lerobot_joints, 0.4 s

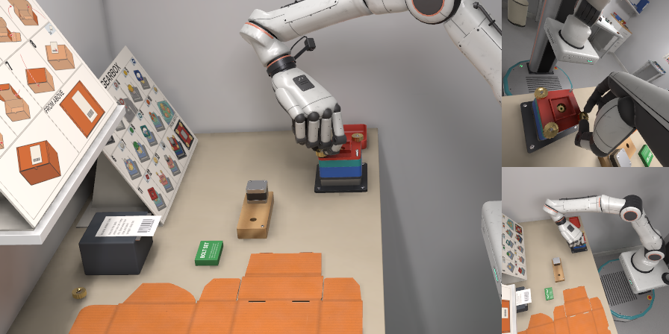R joints 28 37 75 -37 134 150, 513 -204 884, -3 3 -100, -67 74 4, 7, tips 24 45 155, 25 85 157, 9 64 90, -14 61 80, -31 59 72. Torso joints 405. Base. Camera 423 1433 1677, 13 -89 -44, -99 -10 -9
{"j1.pos": 27.5, "j2.pos": 36.7, "j3.pos": 75.1, "j4.pos": -36.6, "j5.pos": 133.9, "j6.pos": 149.9, "grip.pos": 5, "thumb_x.pos": 23.5, "thumb_y.pos": 45.4, "thumb_z.pos": 154.8, "index_x.pos": 25.3, "index_y.pos": 84.6, "index_z.pos": 156.6, "middle_x.pos": 9.4, "middle_y.pos": 63.8, "middle_z.pos": 89.6, "ring_x.pos": -14.1, "ring_y.pos": 61.0, "ring_z.pos": 79.5, "little_x.pos": -31.4, "little_y.pos": 59.3, "little_z.pos": 72.2, "t1.pos": 405.2, "forward.pos": 0.0, "left.pos": 0.0, "turn_left.pos": 0.0}

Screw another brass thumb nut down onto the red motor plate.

{"j1.pos": 16.9, "j2.pos": 33.5, "j3.pos": 79.9, "j4.pos": -59.7, "j5.pos": 131.7, "j6.pos": 115.0, "grip.pos": 11, "thumb_x.pos": 23.6, "thumb_y.pos": 40.9, "thumb_z.pos": 154.8, "index_x.pos": 24.1, "index_y.pos": 91.3, "index_z.pos": 156.5, "middle_x.pos": 9.4, "middle_y.pos": 62.9, "middle_z.pos": 97.9, "ring_x.pos": -13.9, "ring_y.pos": 59.3, "ring_z.pos": 81.7, "little_x.pos": -31.4, "little_y.pos": 58.3, "little_z.pos": 74.2, "t1.pos": 405.3, "forward.pos": 0.0, "left.pos": 0.0, "turn_left.pos": 0.0}
